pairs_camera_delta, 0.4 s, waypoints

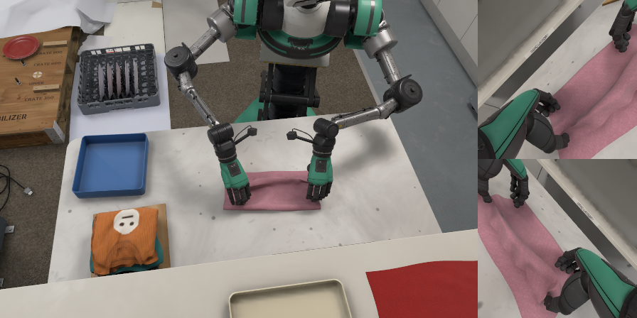R 1 102 1209, -2 54 84, 45 75 -48, 61, tips 15 9 124, 21 85 125, 4 85 125, -12 85 122, -28 87 109. L 239 96 1218, -2 54 84, 8 -84 53, 51, tips 15 -15 124, 21 -80 125, 4 -82 125, -13 -79 122, -27 -81 110. Base. Camera 1093, 2 -53 -85

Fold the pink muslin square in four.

R: position x=-4 y=-4 z=+5 rotation rx=-0.4 ry=+0.2 rz=-0.6 grip=+16 thumb thumb_x=+1 thumb_y=-10 thumb_z=+1 index index_x=+0 index_y=+6 index_z=+0 middle middle_x=+1 middle_y=+7 middle_z=+0 ring ring_x=+0 ring_y=+6 ring_z=+0 little little_x=+0 little_y=+6 little_z=-1 | L: position x=+0 y=-2 z=+4 rotation rx=+0.2 ry=+0.0 rz=+0.0 grip=+15 thumb thumb_x=+0 thumb_y=+11 thumb_z=+0 index index_x=+0 index_y=-8 index_z=+0 middle middle_x=+0 middle_y=-6 middle_z=+0 ring ring_x=+0 ring_y=-10 ring_z=+0 little little_x=+0 little_y=-10 little_z=-1 | base forward=+0 left=+0 turn_left=+0.0
